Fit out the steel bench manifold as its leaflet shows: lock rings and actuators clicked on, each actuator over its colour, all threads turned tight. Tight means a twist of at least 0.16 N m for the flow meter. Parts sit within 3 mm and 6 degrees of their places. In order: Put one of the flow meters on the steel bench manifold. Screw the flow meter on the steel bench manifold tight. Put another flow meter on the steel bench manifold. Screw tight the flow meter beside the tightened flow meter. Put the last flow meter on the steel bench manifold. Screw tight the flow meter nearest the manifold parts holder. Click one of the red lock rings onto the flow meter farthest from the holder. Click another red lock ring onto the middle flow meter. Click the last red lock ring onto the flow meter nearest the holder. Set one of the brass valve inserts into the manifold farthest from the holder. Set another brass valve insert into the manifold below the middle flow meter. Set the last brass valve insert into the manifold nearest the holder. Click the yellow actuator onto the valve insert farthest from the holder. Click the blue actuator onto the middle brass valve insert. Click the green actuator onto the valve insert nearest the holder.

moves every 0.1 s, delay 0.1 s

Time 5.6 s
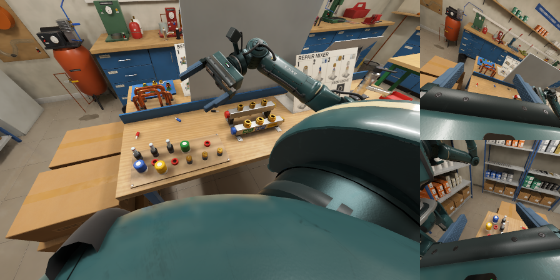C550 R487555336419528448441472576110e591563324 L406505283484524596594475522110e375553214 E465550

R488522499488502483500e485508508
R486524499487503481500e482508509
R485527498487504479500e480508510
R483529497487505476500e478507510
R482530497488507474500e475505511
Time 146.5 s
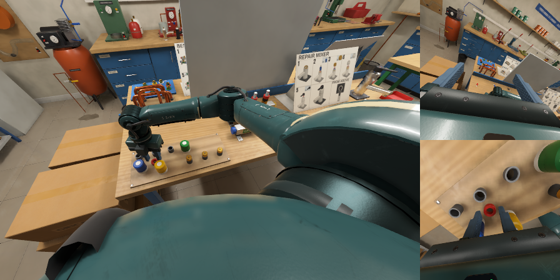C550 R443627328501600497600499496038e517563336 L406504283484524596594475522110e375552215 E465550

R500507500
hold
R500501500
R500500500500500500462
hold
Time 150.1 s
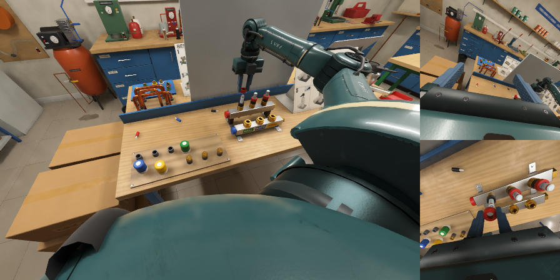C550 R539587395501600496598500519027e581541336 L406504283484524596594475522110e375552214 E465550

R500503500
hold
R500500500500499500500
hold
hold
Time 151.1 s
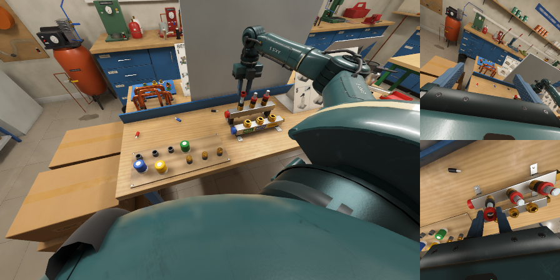C550 R539592395501600496598500520027e581542336 L406504283484524596594475522110e375552214 E465550

R500517500
R499518500
R499516500
R500514500
R500512500
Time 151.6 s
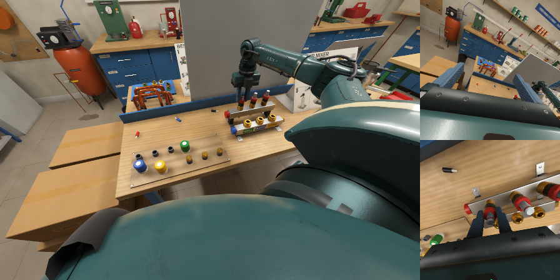C550 R539600396501600496598500520027e581545336 L406504283484524596594475522110e375552214 E465550

R500512500
R500514500e500499500
hold
hold
hold
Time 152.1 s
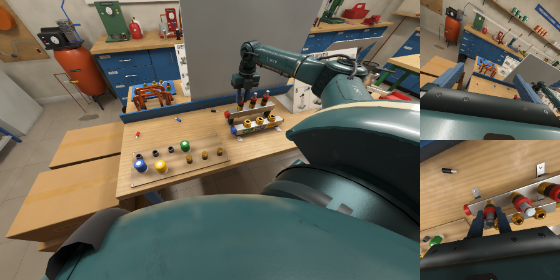C550 R539601396501600497598500519027e581544336 L406505283484524596594475522110e375553215 E465550

R500508500
R500503500
R500500500
R500498500
hold
hold
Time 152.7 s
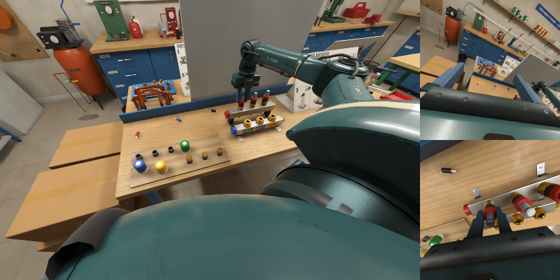C550 R539600395501600496598500519027e581543335 L406504283484524596594475522110e375552214 E465550

R499498500500500500511
hold
hold
hold
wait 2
R500489499
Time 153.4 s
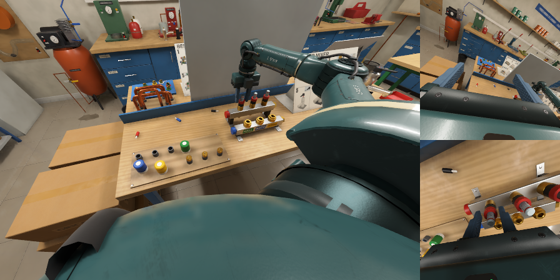C550 R539600396501600496598500519038e581543335 L406504283484524596594475522110e375552214 E465550

R499477497
R494470487503498500500
R489472476505496501500
R484486466506496502500
R480502459507496502500
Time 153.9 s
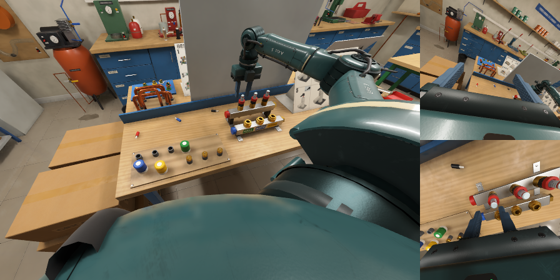C550 R535588388500600502597500523038e588540332 L406504283484524596594475522110e375552214 E465550

R479514457507495502500
R479519458506495502500
R478520458506495502500
R478520458506495502500
R479520458506495503500
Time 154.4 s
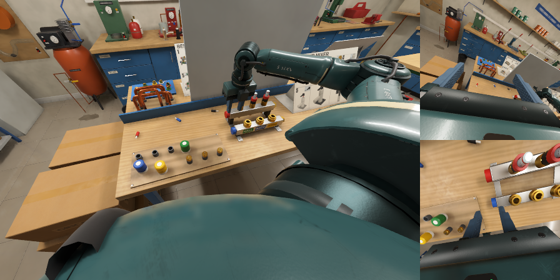C550 R524596365496599515595499532038e595541326 L406504283484524596594475522110e375552214 E465550

R479521457506495503500
R481521461506495503500
R482521465505495503500
R486520473503497502500
R491519481502498501500
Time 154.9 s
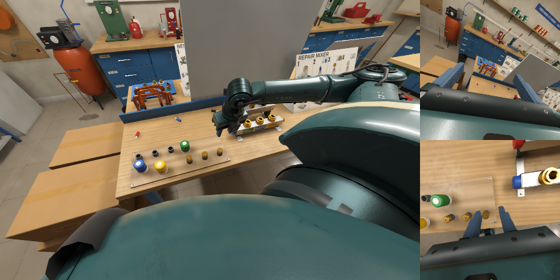C550 R513607344489596526592500540038e593545327 L406504283484524596594475522110e375552214 E465550

R495517490
R499514497
R500509501
hold
hold
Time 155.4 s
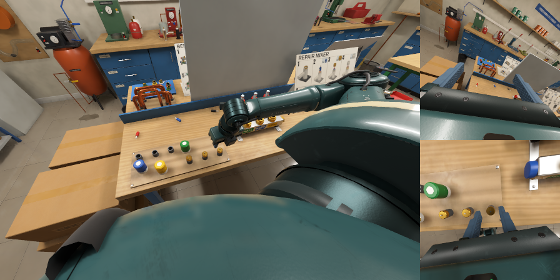C550 R511614340488596527591500541038e592548328 L406504283484524596594475522110e375552214 E465550

R500500500
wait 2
R499506501501500500500e498499502
R498512501
R499515501
R500516500
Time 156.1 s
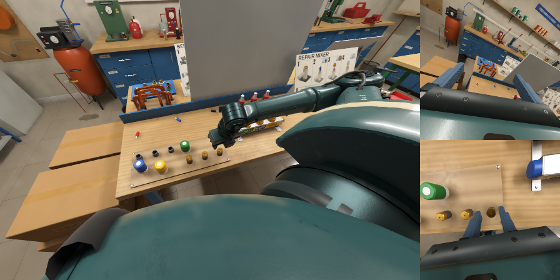C550 R511619341488595528591499541038e591549329 L406505283484524596594475522110e375552214 E465550

R500514500
R500510500
R500505500
hold
hold
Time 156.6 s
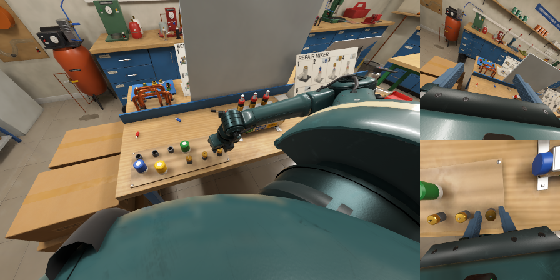C550 R511623341488595527591499541038e590551329 L406505283484524596594475522110e375552214 E465550

R500500500500500500462
hold
hold
hold
hold
hold
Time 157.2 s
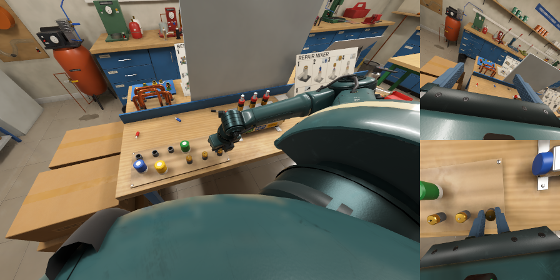C550 R511623341488595527591499541022e590551329 L406505283484524596594475522110e375552214 E465550

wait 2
R500488500
R502476501
R510469506500502500500
R520468513500505500500
R531475521500508500500
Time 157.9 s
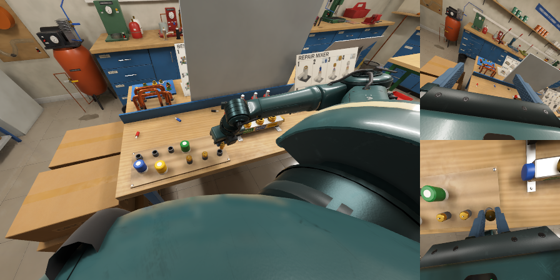C550 R515611344489595528592499538022e596545325 L406505283484524596594475522110e375552214 E465550

R540484527500510500500
R543489529500511500500
R544491529501512500500
R544492529501512500500
R544492529500512500500
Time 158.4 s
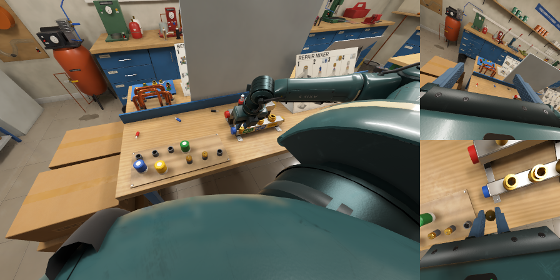C550 R538605359495595530598500518022e608537312 L406505283484524596594475522110e375552214 E465550

R545492530500512500500
R544493529500512500500
R544492529500512500500e507499489
R544492529501512500500
R542493527501511500500
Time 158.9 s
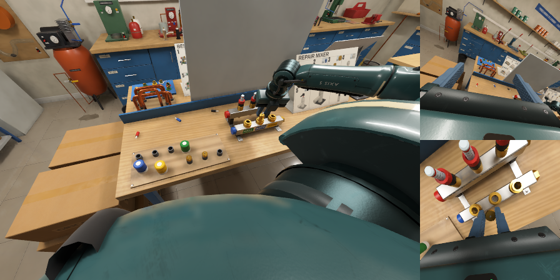C550 R563600375501595530600500495022e613534304 L406504283484524596594475522110e375552214 E465550

R539496525500510499500
R532500521500508499500
R524504517501505500500
R514509509
R505511503
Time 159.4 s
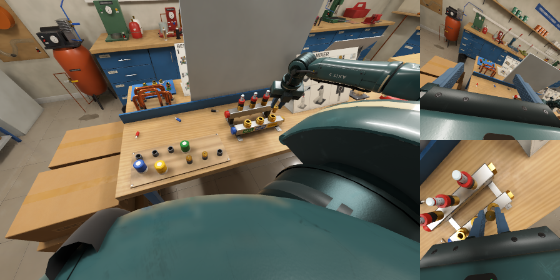C550 R578601385505595530598500483022e613534304 L406504283484524596594475522110e375552214 E465550

R501507501
R500503500
hold
hold
hold
R499504499499500499500
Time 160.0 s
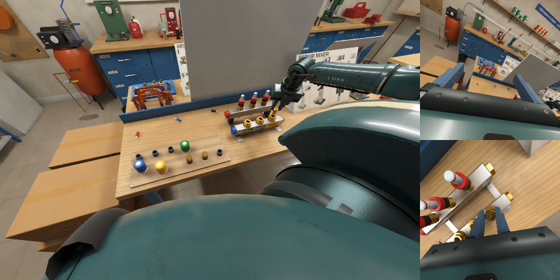C550 R579603385505595531598500483022e612534305 L406504283484524596594475522110e375552214 E465550

R499509499498500499500
R500511500
R500510500
R500510499
R500511500
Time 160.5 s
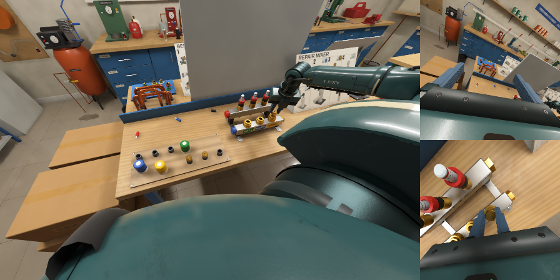C550 R579609385506595529598499483022e611534307 L406504283484524596594475522110e375552214 E465550

R500510500
R500507500
hold
hold
hold
R500501501500500500500
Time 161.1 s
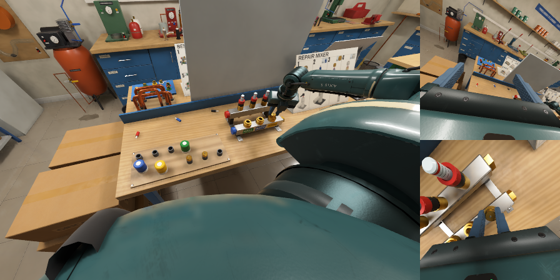C550 R578611385506595529598499483022e611535307 L406504283484524596594475522110e375552214 E465550

hold
hold
hold
R500500500
hold
hold
hold
R500500500500500500510
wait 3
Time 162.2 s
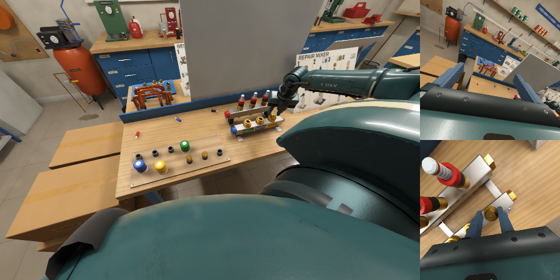C550 R578611385506595529598499483032e611535307 L406504283484524596594475522110e375552214 E465550

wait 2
R498491499500500500507
R494482496500499500500
R480483487500496500500
R465489479500492500500
R457495475500489500500
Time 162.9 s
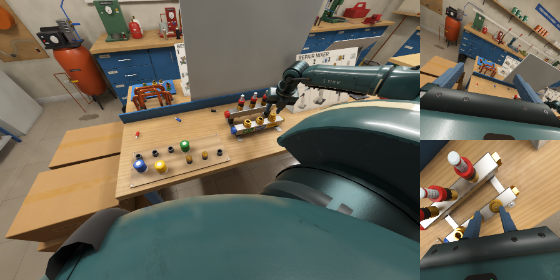C550 R570605380504595530599499489039e612534306 L406504283484524596594475522110e375552214 E465550

R454500473500488500500
R454502473500487500500
R454503473500486500500
R454503473500486500500
R453503473500486501500
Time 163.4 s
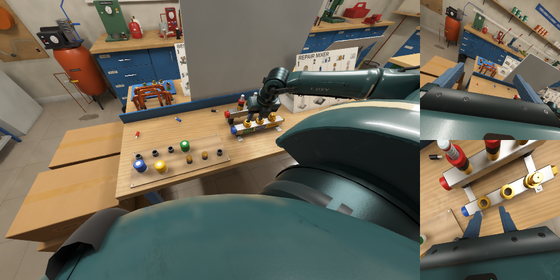C550 R545605365497595531599499514039e609536310 L406504283484524596594475522110e375552214 E465550

R453503473500487501500
R454503473500487500500
R454503473500486500500
R454503473500486501500
R454503473500486501500e474513525
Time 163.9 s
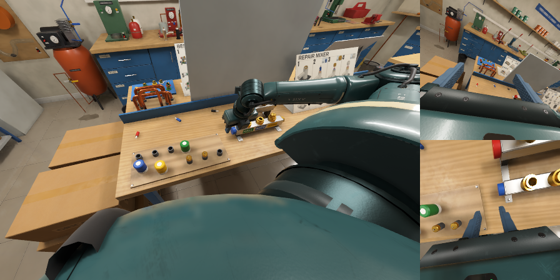C550 R519607351488595529592499539039e599543322 L406504283484524596594475522110e375552214 E465550

R455503473500487500500
R457503474500488500500
R461506476500489501500
R469509481500492501500
R478513486
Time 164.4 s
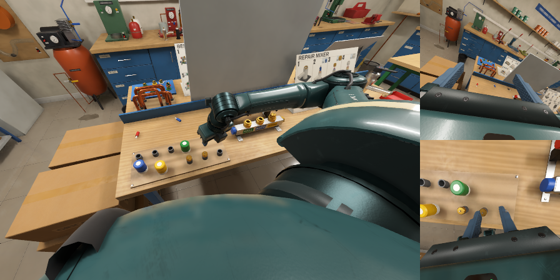C550 R497610337482595526582500558039e582552334 L406504283484524596594475522110e375552214 E465550

R488514493500498500500
R496513498
R500508500
R500503500
R500501500
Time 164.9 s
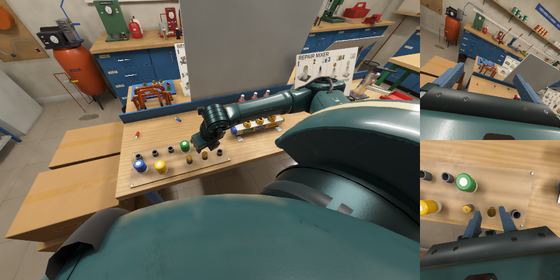C550 R494615336482595526581499559039e578555335 L406504283484524596594475522110e375552214 E465550

hold
hold
hold
R501505500
R501511501
R501515501500500501500
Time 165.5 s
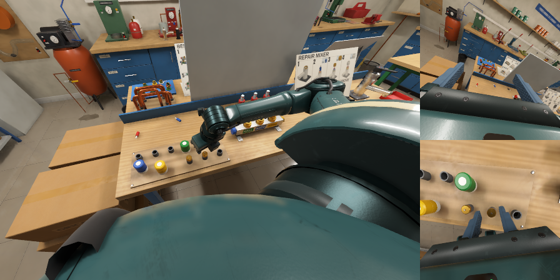C550 R494618336482595526581499559039e578556335 L406504283484524596594475522110e375552214 E465550

R500515500
R500513500e499502500
R500509500
R500504500
hold
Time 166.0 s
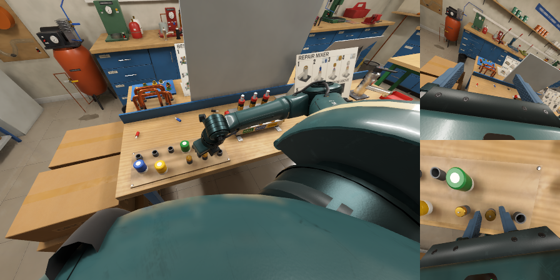C550 R494623336481595526581500559039e578557334 L406504283484524596594475522110e375552214 E465550

hold
R500500500500500500460
hold
hold
hold
hold
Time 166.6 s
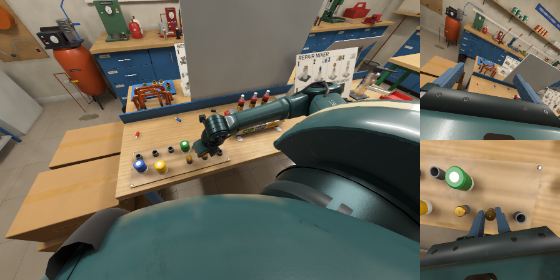C550 R494623336481595526581500559023e578557335 L406504283484524596594475522110e375552214 E465550

hold
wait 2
R500489500
R501476501
R509469506500502500500
R519468513500505500500
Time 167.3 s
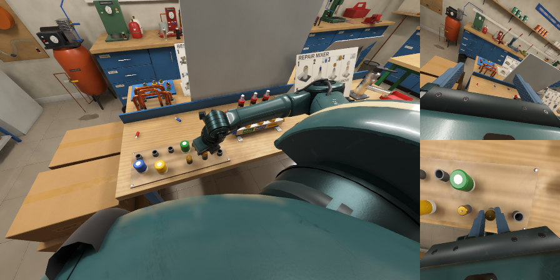C550 R495617336481595526581500559022e581554334 L406504283484524596594475522110e375552214 E465550

R531475521500509500500
R540484527500512500500
R544489529500513499500
R544491529500513499500
R544492529500513500500
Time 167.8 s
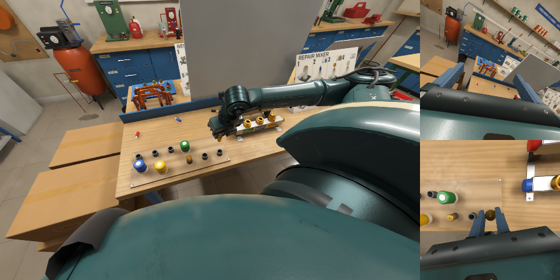C550 R515606349487595529591500542022e598543323 L406504283484524596594475522110e375552214 E465550

R544493529500513500500
R545493529500514500500
R544493529501514500500
R544492530501514499500
R544492529500513499500
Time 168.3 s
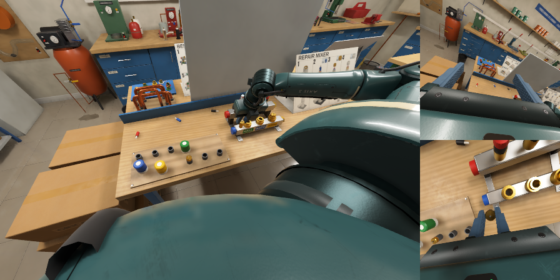C550 R539602365494595532599500517022e608536312 L406504283484524596594475522110e375552214 E465550

R542494527500512500500
R539496525500511500500e507498491
R532500521500508499500e504502495
R524504516501505499500
R514509509501503500500
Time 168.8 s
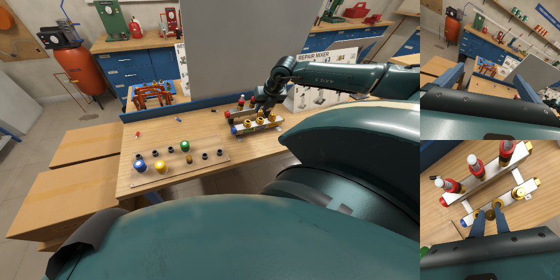C550 R560600379501595532600500498022e611535307 L406504283484524596594475522110e375552214 E465550

R505511503
R501507501
R500503500
hold
hold
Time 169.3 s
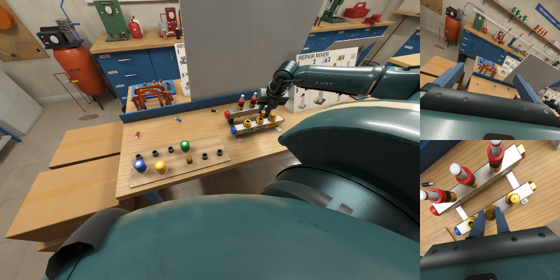C550 R562604380502594533600500496022e611535308 L406504283484524596594475522110e375552214 E465550

hold
R500504500
R500507500
R499509500
R499510500
R500511500
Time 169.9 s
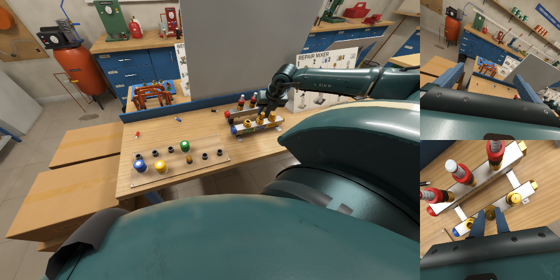C550 R562607380502595533600500496022e610535308 L406504283484524596594475522110e375552214 E465550

R500511500
R500509500
R500507500
hold
hold
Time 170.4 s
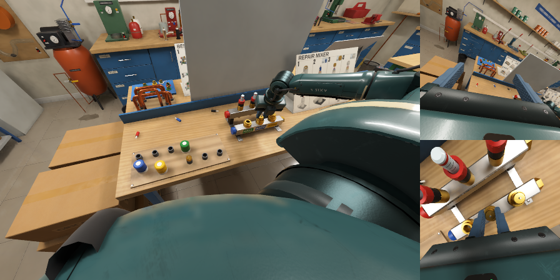C550 R562611380502594533600500496022e610536310 L406504283484524596594475522110e375552215 E465550

hold
R500501501500500500500
hold
hold
hold
R500500500
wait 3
R500500500500500500511
hold
hold
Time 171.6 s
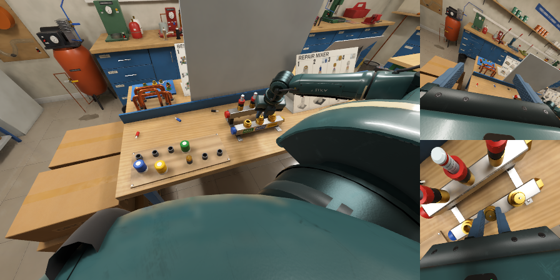C550 R562611380502594533600500496033e610536309 L406504283484524596594475522110e375552214 E465550

hold
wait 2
R498491499499499500507
R494482496
R480482488500496500500
R465489480500492500500
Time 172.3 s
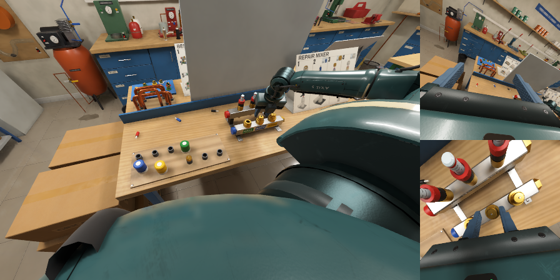C550 R560606379501595532600500497040e610535309 L406504283484524596594475522110e375552214 E465550

R457495475500488500500
R455500473499487500500
R454502473499486500500
R453503473500485500500
R454503473500485500500
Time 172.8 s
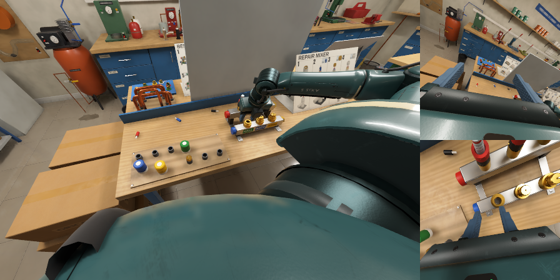C550 R536605365494595532598500521040e605539316 L406504283484524596594475522110e375552214 E465550

R454503472499486500500
R454503473499486500500
R454503473500486500500e474513524
R454503472500486501500e468512524
R453503473500485501500
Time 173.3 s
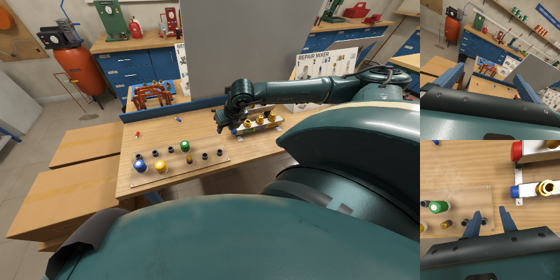C550 R510606350486595529589499546040e591546329 L406504283484524596594475522110e375552214 E465550

R454503473499485500500
R455503473499486500500
R457504474500487500500
R461506476500489500500
R470510481500492500500e468509509
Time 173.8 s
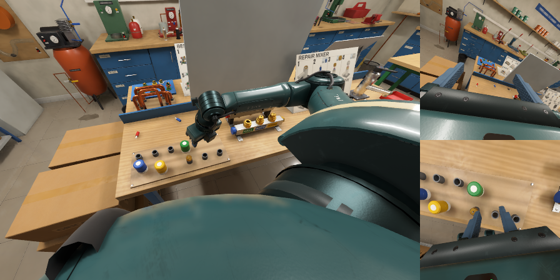C550 R486608335479595523573500568040e569555339 L406504283484524596594475522110e375552214 E465550

R478513487500495501500
R488514493500498501500
R497513497
R500508500
hold
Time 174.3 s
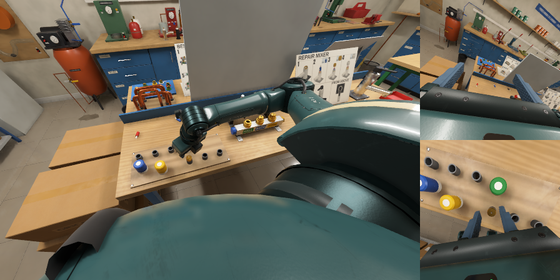C550 R478615330477595522569500572040e563558340 L406505283484524596594475522110e375552214 E465550

R500501500
hold
hold
hold
R500505500
R500510501
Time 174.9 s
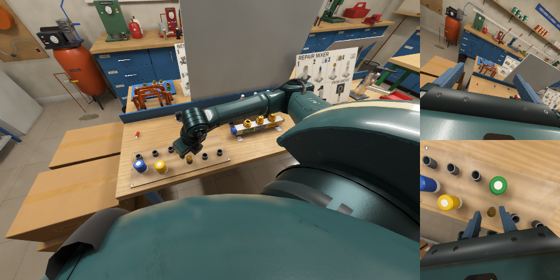C550 R478616330477595522569500572040e563559340 L406505283484524596594475522110e375552214 E465550

R500514501
R500515500
R500513499
R500509500
R500505500
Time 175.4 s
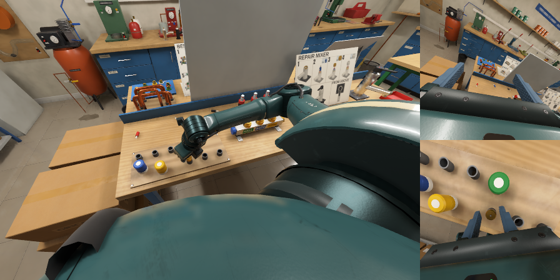C550 R478623330477595522569500573040e563562339 L406505283484524596594475522110e375552214 E465550

hold
hold
R500500500500500500460
hold
hold
hold
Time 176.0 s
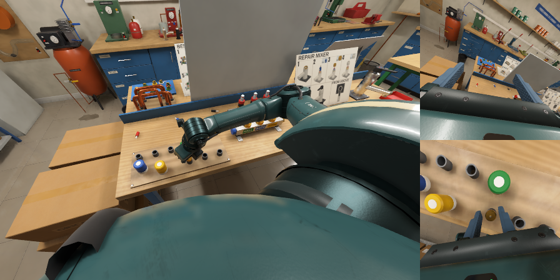C550 R478624330477595522569500573027e563562339 L406505283484524596594475522110e375552214 E465550

hold
hold
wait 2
R500488500
R502476501
R510469507500502500500
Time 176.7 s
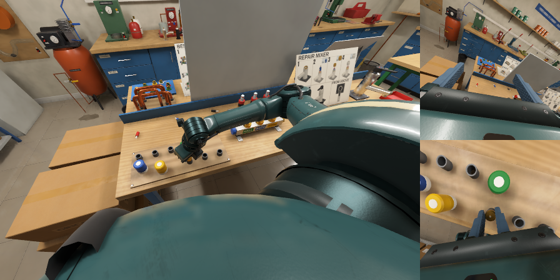C550 R478622330477595522569500572022e563561339 L406505283484524596594475522110e375552214 E465550

R520468513500505500500
R531475521500509500500
R540484527500512500500
R544489529500513500500
R544491529500514500500
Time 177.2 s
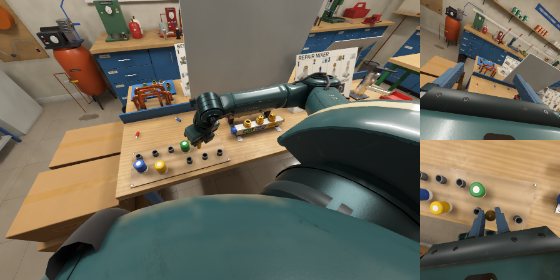C550 R493607341480595525579500561022e582551334 L406505283484524596594475522110e375552214 E465550

R544492530500514500500
R544493530500514500500
R545493529500514499500
R544492529501514499500
R544492530501514500500
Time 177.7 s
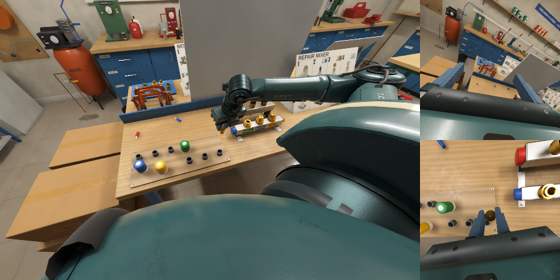C550 R518603357488595529592500538022e599542322 L406505283484524596594475522110e375552214 E465550

R544493530500514500500
R543494528500513500500
R540495525500512500500
R532500521500508499500
R525505517500505499500
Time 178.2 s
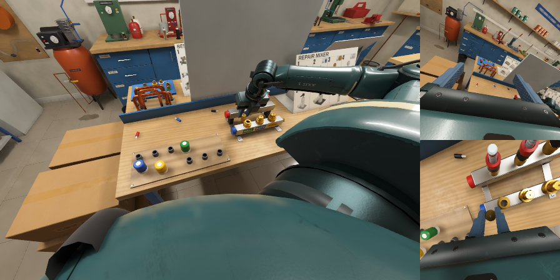C550 R541600372495595532599501515022e607537314 L406505283484524596594475522110e375552214 E465550

R514509509501503500500
R505510503
R501507500
R500503500
R500501500
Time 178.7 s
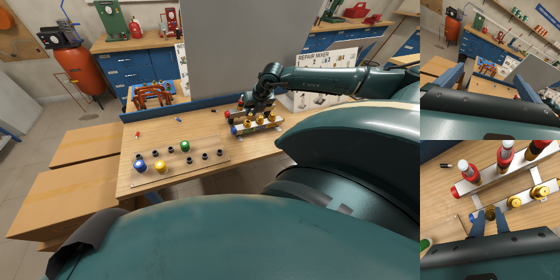C550 R546604375496595532599500511022e607537313 L406505283484524596594475522110e375552214 E465550

hold
hold
R499503500
R499507499
R499509499
R499509500
